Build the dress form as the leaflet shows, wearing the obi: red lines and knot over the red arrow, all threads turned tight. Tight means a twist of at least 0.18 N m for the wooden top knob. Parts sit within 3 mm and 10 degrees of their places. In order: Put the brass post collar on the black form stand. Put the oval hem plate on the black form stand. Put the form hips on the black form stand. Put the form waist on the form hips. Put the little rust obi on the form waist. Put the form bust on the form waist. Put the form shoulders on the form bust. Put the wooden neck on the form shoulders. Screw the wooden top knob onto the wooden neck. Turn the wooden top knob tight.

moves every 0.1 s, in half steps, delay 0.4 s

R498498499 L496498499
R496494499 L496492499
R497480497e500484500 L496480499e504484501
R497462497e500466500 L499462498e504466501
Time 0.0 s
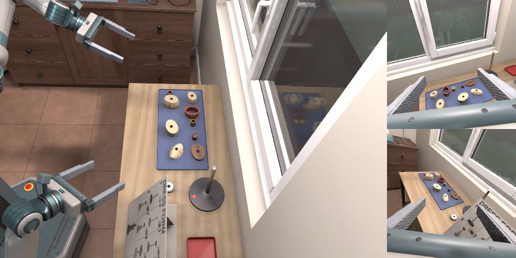C554 R449720360559542568579483442128e387759269 L454693477591536481481497402128e325680541

R499444498e502448501 L499444498e506450500
R498434499e506438500 L497434497e506442500
R498434499e506438500 L496432499e504442499
R496440499e502442501 L496438499e504446501
R496442499e500444500 L498440499e504446501
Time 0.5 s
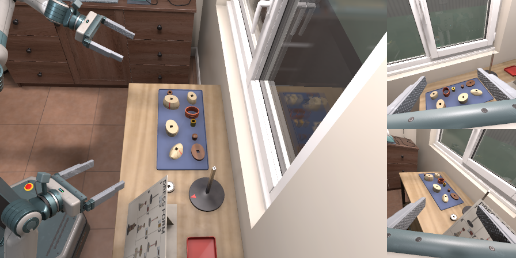C554 R449716360559543568580483442128e387755269 L454690477591536481481497402128e325676541

R497442497e499444502 L499442498e504444501
R499444498e498446501 L499444498e504444501
R499454498e491456502 L497454497e502448501
Re492472500
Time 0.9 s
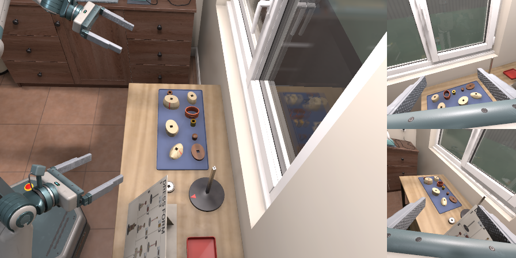C554 R449705360559543568580483442128e388745269 L454679477591536481481497402128e325667541

hold
hold
hold
B501500500
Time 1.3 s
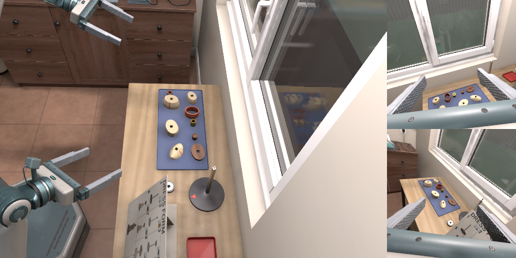C554 R449698360559543568580483442128e387737269 L454672477591536481481497402128e325658541

B508499503
B520498509
B534497514
B545496518
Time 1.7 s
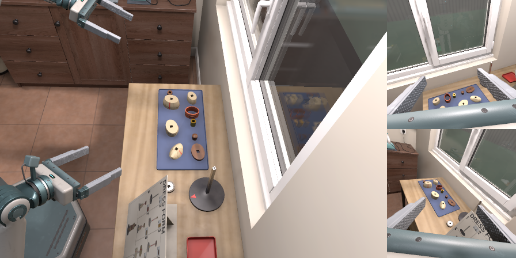C554 R449697360559543568580483442128e387737269 L454671477591536481481497402128e325658541

B551496520
B552496521
R494496500 B547496520
B538497517
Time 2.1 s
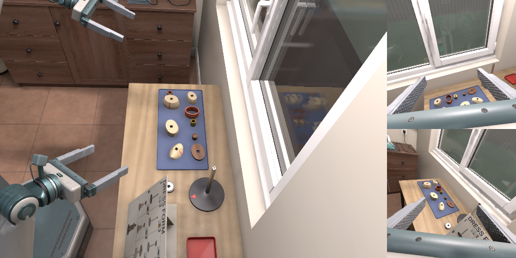C554 R462697362557542570581482445128e403737268 L462671479592536484484497401128e332658538

B526498511
B512499505
L492494499
hold
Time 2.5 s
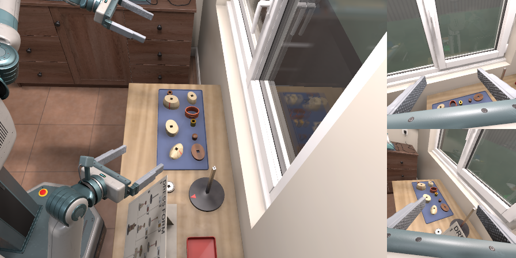C554 R482698365553543573585483449128e429736269 L476672482592537489490497401128e341658534

hold
hold
hold
hold
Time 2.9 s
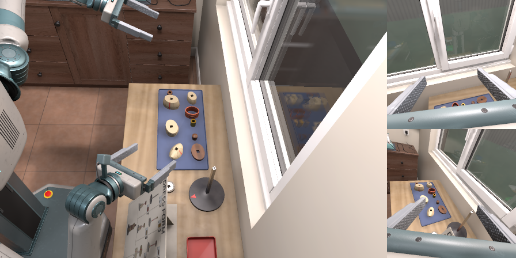C554 R485697366552543574585482451128e433736269 L478671483593536490491497400128e342658533

hold
hold
R508498471500506500500
R520498441500512500500 L499498497
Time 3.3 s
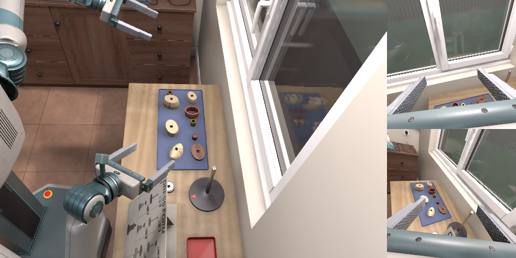C554 R486697366552543574585483450128e433737269 L479671483593536490491497400128e344658533

R529500408500518500500
R531498389500522500500
R531498379500526500500
R528498375500526500500
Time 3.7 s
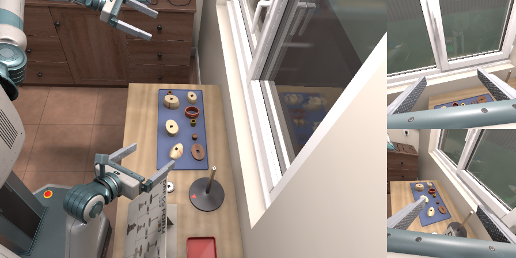C554 R487697363554543573584483448128e432736267 L478671483593536490491497400128e343658533

R524498374500526500500
R520498372500526500500
R515498370500528500500e443500440
R511498373501528498500e442500446
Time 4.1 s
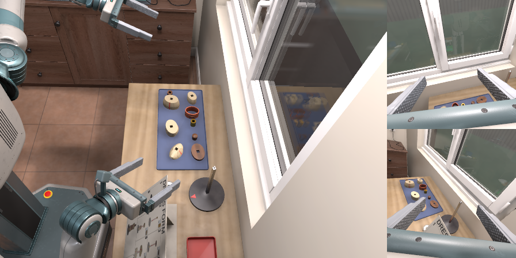C554 R492697347561543566578483439128e425736256 L478671483593536490491497400128e344658533

R507498384500524500500e446500452
R504498402500520500500
R501498434
R499498465498508499500
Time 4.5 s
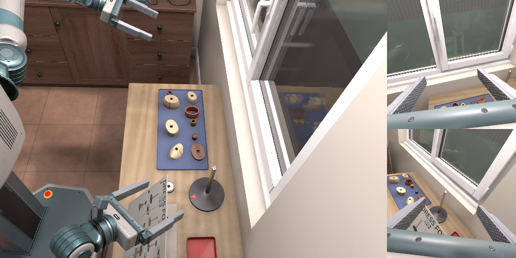C554 R496697324571543556567483427128e416735246 L478671483593536490491497400128e343658533

hold
hold
hold
hold
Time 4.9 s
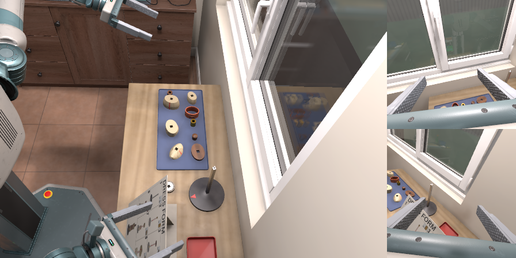C554 R497697312576543549560483422128e410735240 L478671483593536490491497400128e343658533

hold
hold
R495498496
hold
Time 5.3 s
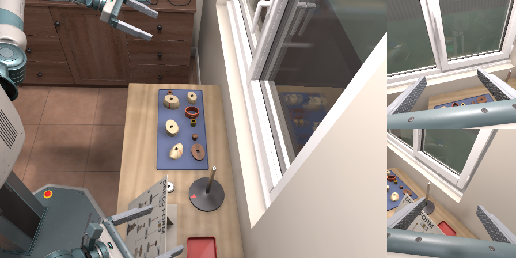C554 R497697312576543548560482422128e410735240 L478671483593536490491497400128e344658533

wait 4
L499498497498500499500
L503496497496500498500
L506492496495500496500
L511488494492500494500
L516486492488500493500
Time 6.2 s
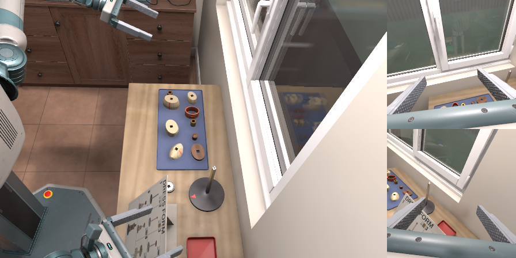C554 R497697311576543548560482422128e410735240 L478671483593536490491496400128e344658533

L520484489484500491500e519510506
L524484488482502491500e522510505
L528482485481502488500e524508505
L529478482477502486500
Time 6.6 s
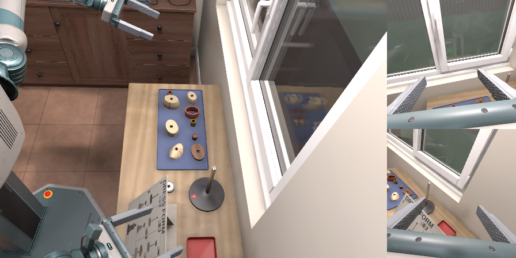C554 R497697311576543548560482422128e410735240 L480670483594533489491493401128e345659534

L531476478473504487500
L534476475471506486500e538522507
L536476470469508487500e543520507
L537478463467510486500e544522508
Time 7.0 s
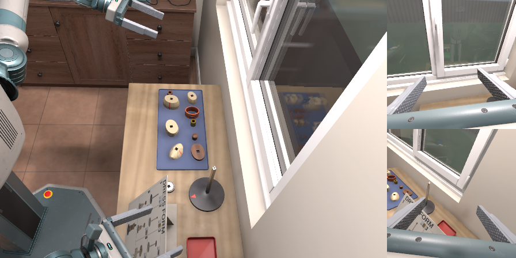C554 R497697311576543548560482422128e410735240 L485667481595526485489483402128e349661535

L535478458466512488500e547522506
L534480454464516487500e550526505
L532482448463520489500e552528504
L529488441462522493500e555526503
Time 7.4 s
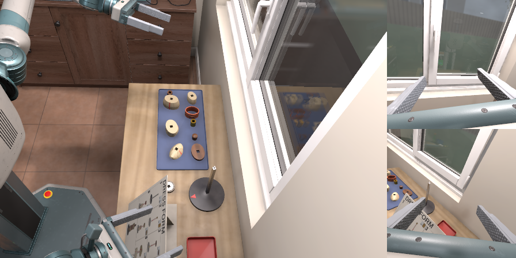C554 R497697311576543548560482422128e410735240 L491664476596516478484467407128e355664536

L527492433463526496500e559528503
L522500425464528498500e563526500
L520506420464532503500
L514516413467536506500
